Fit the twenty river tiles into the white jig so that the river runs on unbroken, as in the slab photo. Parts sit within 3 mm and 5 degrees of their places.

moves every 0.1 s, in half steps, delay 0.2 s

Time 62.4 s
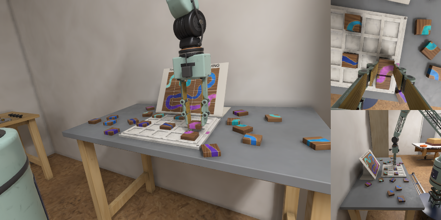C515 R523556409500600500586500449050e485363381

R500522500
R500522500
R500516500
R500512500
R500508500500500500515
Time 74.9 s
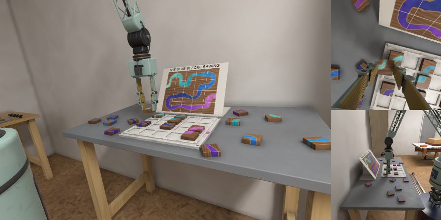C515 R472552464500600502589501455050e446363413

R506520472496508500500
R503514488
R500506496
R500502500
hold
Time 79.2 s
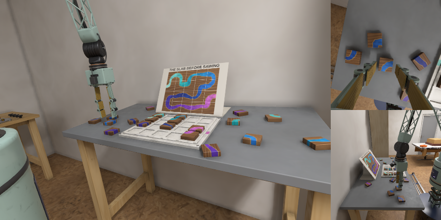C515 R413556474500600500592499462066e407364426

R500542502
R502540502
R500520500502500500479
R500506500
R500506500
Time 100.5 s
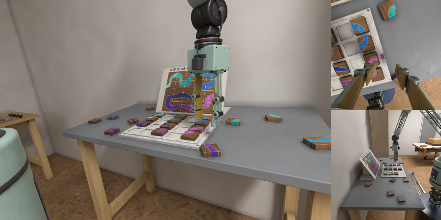C515 R536551394493600498554502416066e492363368

R600500457501524490500
R599502459501526492500
R597500459501526492500
R599500459501524490500
R597500459499524490500
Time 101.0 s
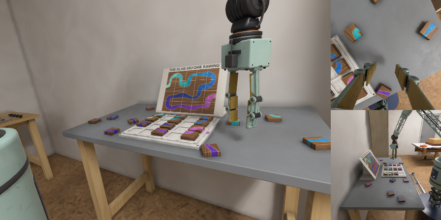C515 R564551383497600501533501405066e504369358

R597502459499526490500
R599502459499526490500
R599508459499524490500
R597516461499524490500
R583520466499524490500
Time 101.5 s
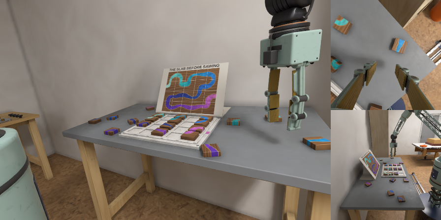C515 R590551372503600501510500400066e514377349

R564520475499522490500
R541518485499516490500
R525516490499508492500
R510508497
hold
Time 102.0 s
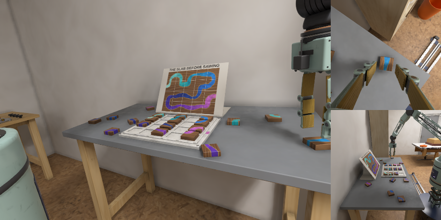C515 R606556365507600500493500400066e522385346

R500500502
hold
hold
hold
R500522500
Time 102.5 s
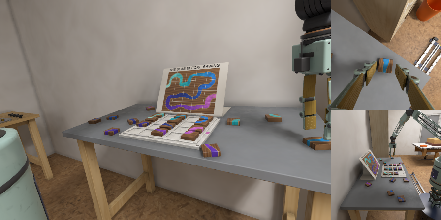C515 R606556365509600499493500400066e522385346

R500542500
R500540502
R500520502500500500479
R500508500
hold
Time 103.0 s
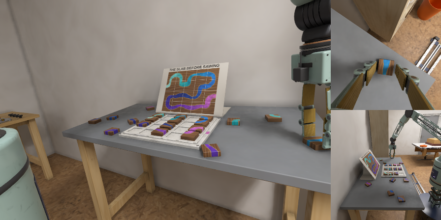C515 R606563366508600499493500400066e525389347

hold
R500500500
hold
hold
R500500500500500500490
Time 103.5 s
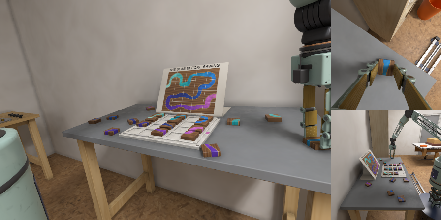C515 R606564365508600499493500400051e525390347

hold
hold
R498480502
R496460504
R485448515500504500500
R474452528500506500500
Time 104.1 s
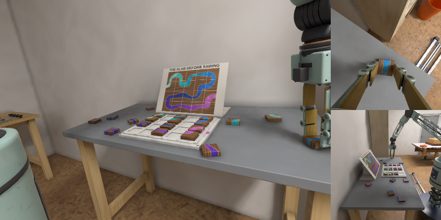C515 R606560366509600499493500400050e523387347

R456460545500508500500
R443470558500510502500
R432486571500512502500
R426494577500512504500
R422500578500510504500
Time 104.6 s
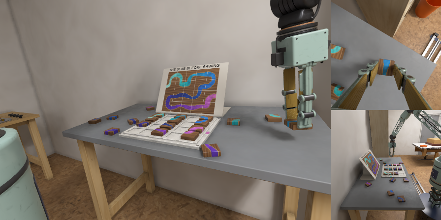C515 R593551379510599499484500401050e512376355

R424502578500510502500
R424500578502512502500
R422498578502512504500
R424500578502510504500
R424500578502510502500
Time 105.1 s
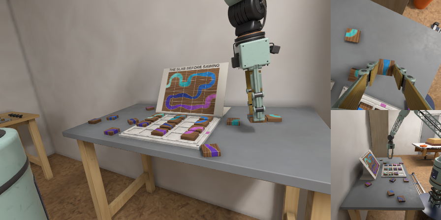C515 R572550400510599497473500404050e501372370

R424500578502512502500
R422500578502512502500
R422500578502512504500
R422500578502510504500
R424502578502510502500
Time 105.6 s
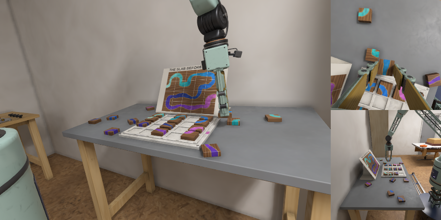C515 R550550422509599496462500407050e489369385

R426502577502512502500
R430504571502512502500
R439508564502510504500
R452516549502510504500
R467522536502508502500
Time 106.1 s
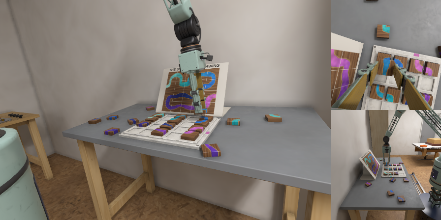C515 R530551441509599495453500412050e477369399

R480520521
R491514509
R498506504
hold
R500500500
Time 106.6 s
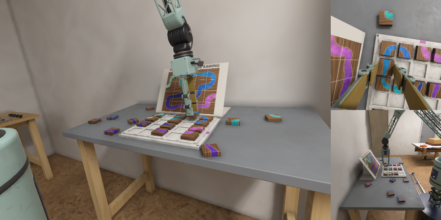C515 R525556447508600495450500414050e476372403

hold
R500502500
R500512500
R500522500
R500524500
R500516500
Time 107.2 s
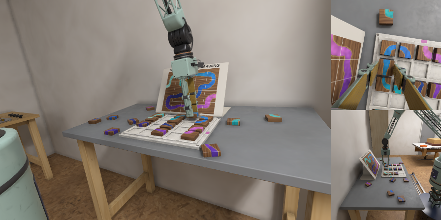C515 R525558447508600495450500414050e477374405

R500510500502500500500
R500506500502500500515
R500504500
hold
hold
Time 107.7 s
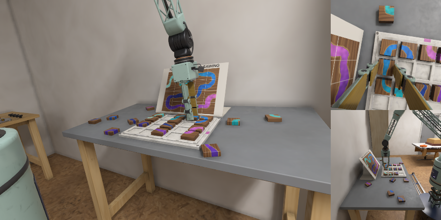C515 R525561447508600496450500414058e478376405

hold
hold
R502480500
R506460498
R519450493
R535458491500498502500
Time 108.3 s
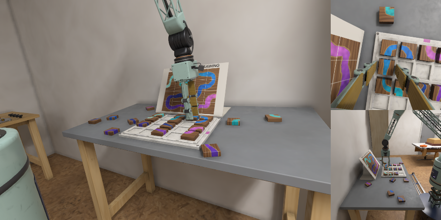C515 R526557447508600496450501413066e477373403

R555476486500494504500
R571492483500492504500
R586502480500494502500
R594502477502494500500
R598500475502494500500
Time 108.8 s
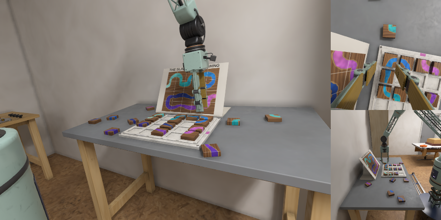C515 R542551443505600496454499411066e484373397

R598502475502494500500
R596500475502492500500
R598500475502492500500
R598502477502494498500
R598502475500494498500
